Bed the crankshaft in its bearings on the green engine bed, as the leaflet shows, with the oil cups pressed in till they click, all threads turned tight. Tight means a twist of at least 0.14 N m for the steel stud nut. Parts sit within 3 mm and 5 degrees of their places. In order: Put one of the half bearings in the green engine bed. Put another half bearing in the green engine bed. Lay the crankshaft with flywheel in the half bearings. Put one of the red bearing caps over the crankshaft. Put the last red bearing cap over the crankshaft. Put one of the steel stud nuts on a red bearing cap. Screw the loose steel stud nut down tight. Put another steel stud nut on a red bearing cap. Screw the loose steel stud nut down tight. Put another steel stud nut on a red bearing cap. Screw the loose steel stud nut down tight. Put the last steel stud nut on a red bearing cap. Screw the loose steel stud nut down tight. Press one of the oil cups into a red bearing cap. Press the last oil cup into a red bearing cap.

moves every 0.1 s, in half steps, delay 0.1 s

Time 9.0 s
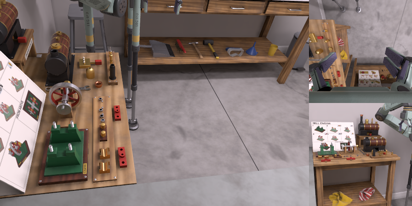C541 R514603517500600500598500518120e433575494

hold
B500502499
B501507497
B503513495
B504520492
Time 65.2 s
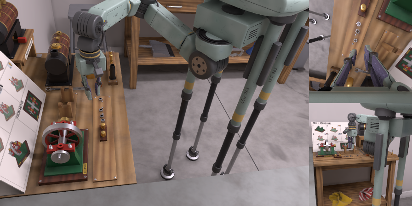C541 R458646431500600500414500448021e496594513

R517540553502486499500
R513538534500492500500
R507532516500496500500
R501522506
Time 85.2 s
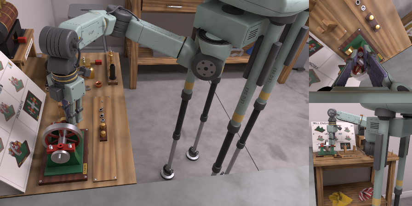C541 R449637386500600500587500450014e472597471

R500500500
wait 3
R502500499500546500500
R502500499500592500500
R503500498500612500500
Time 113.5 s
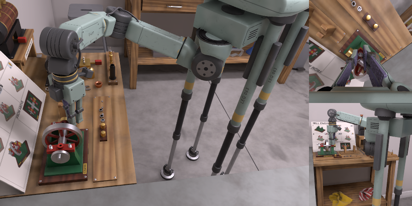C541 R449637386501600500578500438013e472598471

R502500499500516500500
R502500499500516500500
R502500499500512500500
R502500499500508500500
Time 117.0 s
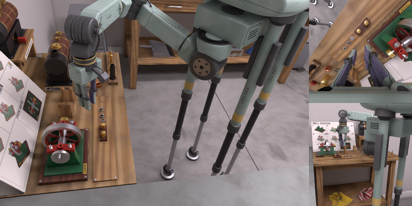C541 R457638409500600500437500422021e485587494

R511522531500566500500e510524532
R510522532500566500500e513514530
R512522532500568500500
R512520532500566500500
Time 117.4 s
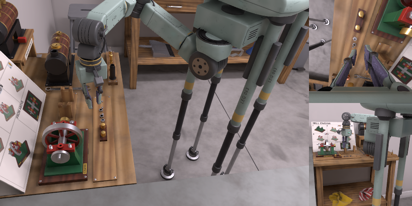C541 R459643415499600500408499460021e488588501

R511520531500564500500e518508526
R510520529499560498500e511526526
R508520525499552498500e511520522
R507518519502542499500
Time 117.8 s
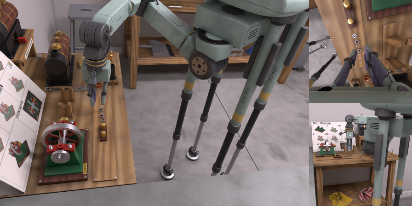C541 R462647422500600500400500506021e493590507

R505524516502530499500
R503528510500520500500
R502526503
R501518502500504500500
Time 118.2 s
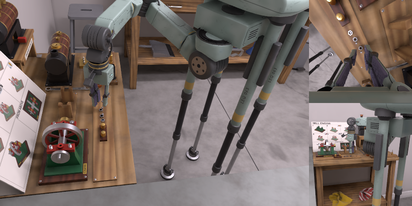C541 R463652425500600500405500530021e495591510

hold
R500502500
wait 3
R500502500
R500508500
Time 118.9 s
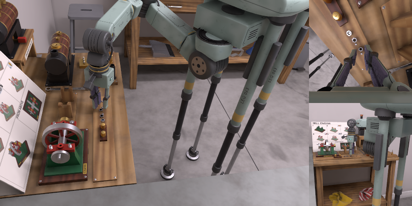C541 R463655425500600500405500532021e494591510

R500512500500498500500
R500512500
R498512501
R498512501
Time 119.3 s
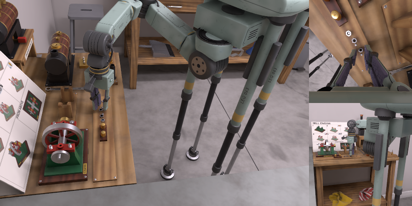C541 R463657425500600500405500531021e494592510

R500512500
R500510500
R500506500
hold
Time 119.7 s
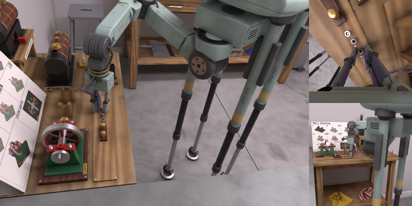C541 R463659425500600500405500531021e494593510

hold
R500500500500500500489
hold
hold
hold
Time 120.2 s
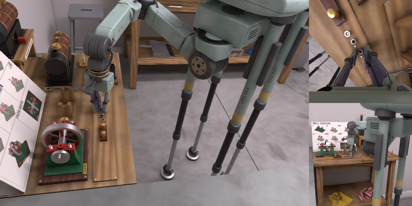C541 R463659425500600500405500531015e494594510

hold
hold
R500500500500500500497
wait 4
R500490500
R501476497
R498456489500506500500
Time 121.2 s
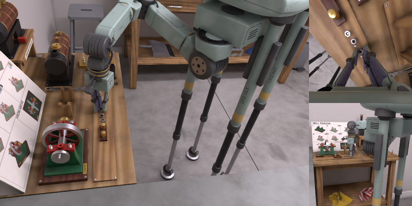C541 R463658425500600500405500531012e494593510

R496442474500514500500
R492434447500528500500e472476454
R488436426500540500500e457486435
R485436413500548500500e456478422
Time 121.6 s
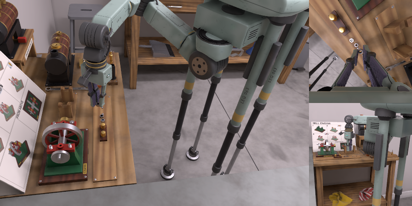C541 R462646417500600500410500545012e492588505

R484436411500550500500e454486415
R485436409500550500500e461480411
R485438409500550500500e471470408
R485444409501550502500e472482407
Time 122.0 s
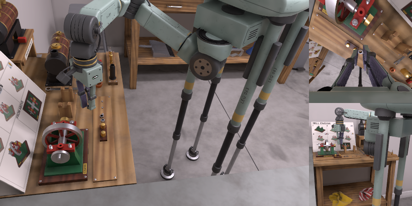C541 R459632399500600500432500573012e482584487

R485450404498550501500e476488400
R484472403498548501500e484486403
R484488403500546500500
R486500410501540502500
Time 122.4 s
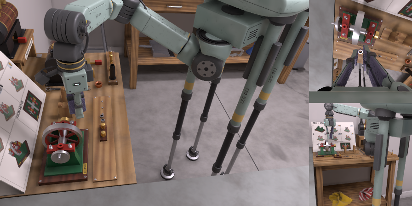C541 R455623379501600500462500593012e478580467

R488510426499534503500
R492522451498524501500
R494532474498512501500
R496530489498504501500
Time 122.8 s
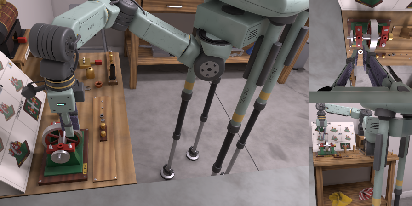C541 R453627364501600501484499599012e476580450

R498522497
hold
hold
hold
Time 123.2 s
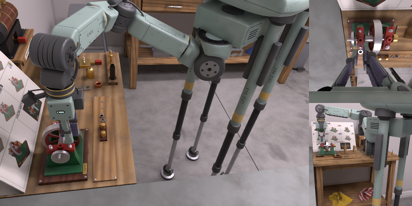C541 R453630364500600500484500599012e476582450

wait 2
R500504500500502500500
R500508500
R500512500
R500512500
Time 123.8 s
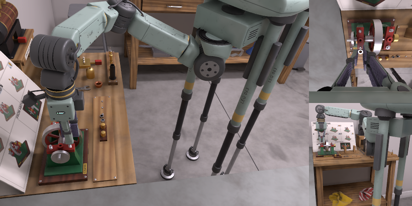C541 R453631364500600500485500599012e476582450

R500512500
R500512500
R500512500500502500500
R500512500
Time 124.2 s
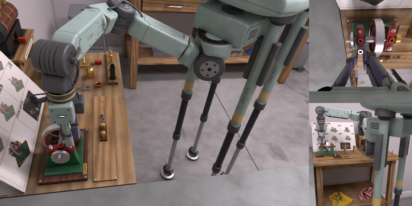C541 R453633364500600500485500599012e475583451

R500512500
R500512500
R500510500
R500506500
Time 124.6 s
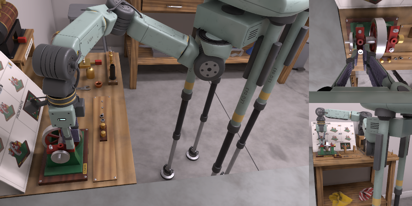C541 R453636364500600500486500599013e475584451

hold
hold
R499504498500546500500e495514499
R499504498500592500500
R498504497500610500500e502494496
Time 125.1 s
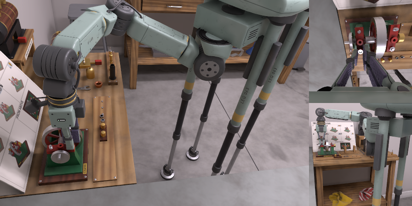C541 R453636364500600500508500600012e474585451

R498504497500606500500e497508495
R499504498500572500500
R500504500500522500505
R501504502500464500500
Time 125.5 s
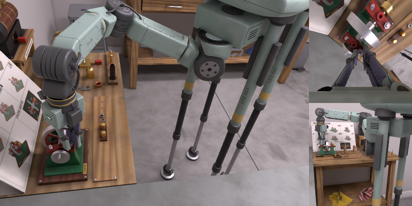C541 R453636363500600500563500578013e474585450

R501502502502416499500e491524501
R499500503500392500500
R499498503500390500500
R500496504500416500500
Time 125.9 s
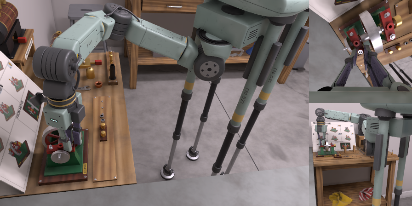C541 R453637363500600500518500598018e473589451

R503494501500452500492
R502498499500518500500
R501498497500578500500
R501500497500608500500
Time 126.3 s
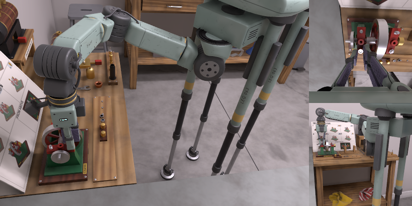C541 R453636364500600500486500599014e472590451

R499500498500610500500
R499500498500584500500
R500498500500548500510
R501498502502482499505
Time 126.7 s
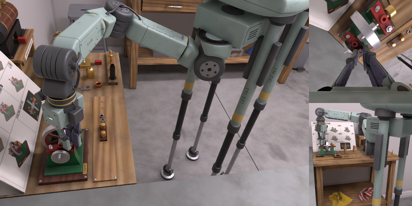C541 R453636363500600500555500583013e474586451

R502498503502420499500e491524501
R502502503500392500500
R501502502500392500500
R499500503500414500500
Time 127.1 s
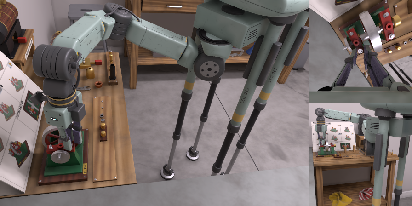C541 R453636364500600500519500598018e473589451

R499500503500454500492
R500500500500520500500
R501500497500578500500
R501500497500606500500
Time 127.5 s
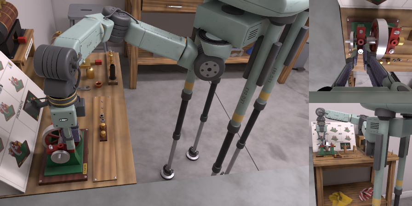C541 R453636364500600500496500600014e473589451

R499500498500608500496
R499500498500584500500
R500498500499546498510
R503498501502482499505
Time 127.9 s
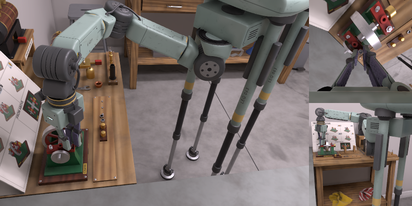C541 R453636363500600500555500584013e474586450

R504498502502422499500
R502500503500392500500
R500502504500394500500
R499502503500418500500
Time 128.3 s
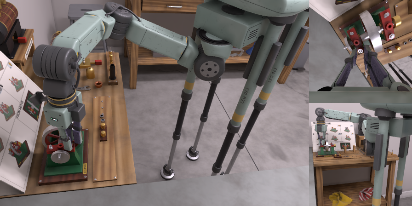C541 R453636364500600500518500598018e473588451

R500500500500454500492
R500500500500518500500
R499500498500578500500e502492496
R501500497500608500500
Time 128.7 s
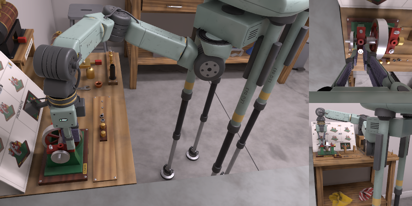C541 R453636364500600500487500599014e472590451

R501500497500610500496
R501500497500584500500
R500500500500548500510
R501500502500482500505
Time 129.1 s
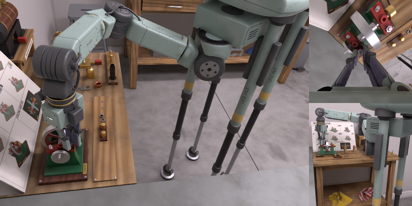C541 R453636363500600500555500584013e474587450

R502500503502422499500
R502500503502392499500
R501500502500390500500
R499500503500416500500
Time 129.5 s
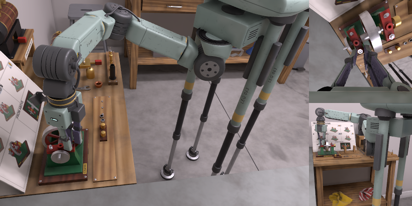C541 R453636364500600501508499600018e473590451

R499500503500454500492
R500500500500520500500
R501500497500578500500
R501500497500608500500
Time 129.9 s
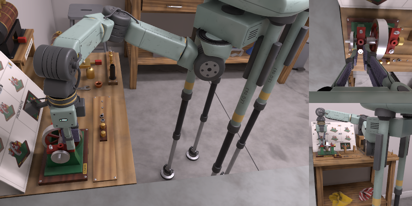C541 R453636364500600500487500599014e472590451

R501500497500608500496e506484499
R500500500500576500505
R500500500499540498500
R503498501499518498500
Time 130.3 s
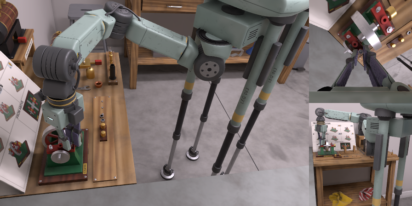C541 R453636363499600500552500585013e474587450

R503498501502514499500
R503498501502514499500
R503498501500506500510
R504498502500464500505
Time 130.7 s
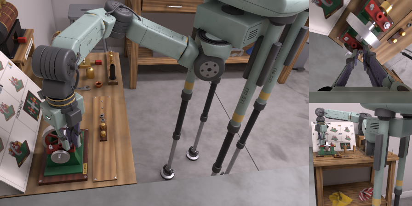C541 R453636363500600500562500579013e474586450

R504500502502416499500
R501502502502394499500
R499502503500394500492
R499500503500422500500
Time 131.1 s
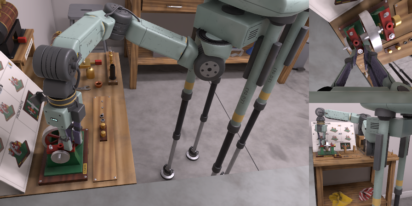C541 R453636364500600500519500598018e473589450

R501500502500458500500
R501500502500486500500
R500500500500496500495
hold
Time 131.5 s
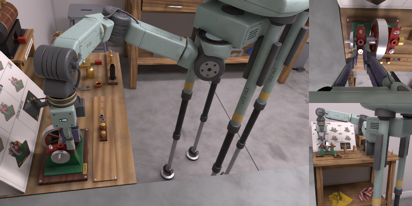C541 R453636364500600500481500598014e472591451

hold
R502500499500546500500
R501500497500592500500
R500500496500614500500
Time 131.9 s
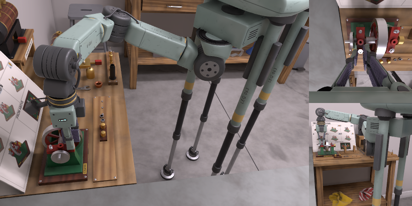C541 R453636364500600500492500600014e472590451

R500500496500606500500
R499498498500578500500e503490498
R499498498500534500510
R501498502500468500504
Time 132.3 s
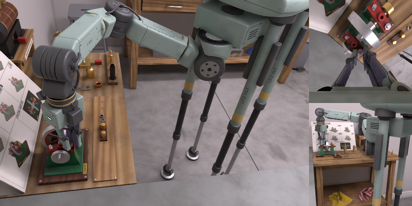C541 R453636363500600500560500580014e474586450

R502500503500416500500
R502502503500390500500
R500502504500390500500
R499500503500414500500
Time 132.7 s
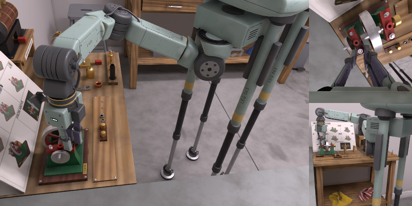C541 R453636364500600500508500600018e472590451

R499500503500456500492
R500500500500520500500
R501500497500578500500
R500500496500606500500
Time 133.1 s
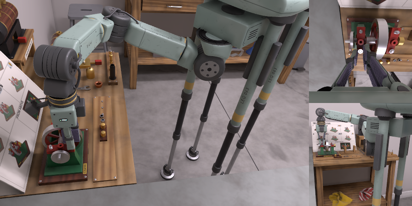C541 R453636364500600500487500599014e472591451

R498500497500608500497
R498500497500586500500
R499500498500546500505
R500500500500482500500
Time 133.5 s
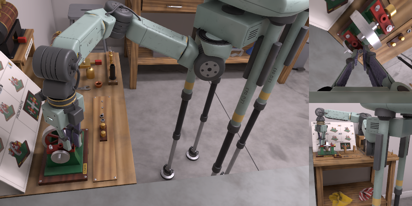C541 R453636363500600500559500581012e474586450

R502500503500422500500
R501500506500390500500e489528502
R500500504500390500500
R499500503500416500500
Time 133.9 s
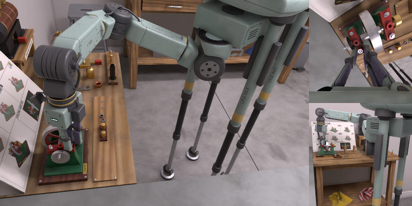C541 R453636364500600500518500598018e473589451

R501500502500452500492
R500500500500518500500
R498500497500578500500
R498500497500608500500
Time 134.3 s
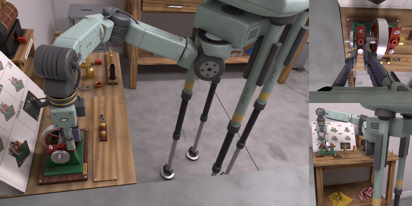C541 R453636364500600500487500599014e472591451

R500500496500610500500
R501500497500584500500
R499500498500546500510
R501498502500482500505
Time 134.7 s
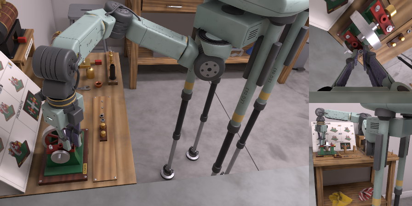C541 R453636363500600500559500581013e474586450

R502498503500422500500
R502500503500390500500
R500502504500392500500
R499502503500416500500e492524502
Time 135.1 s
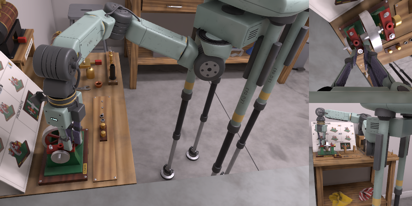C541 R453636363500600500518500598018e473589451

R499500503500452500492
R499500498500518500500
R501500497502578499500
R500500496502608499500
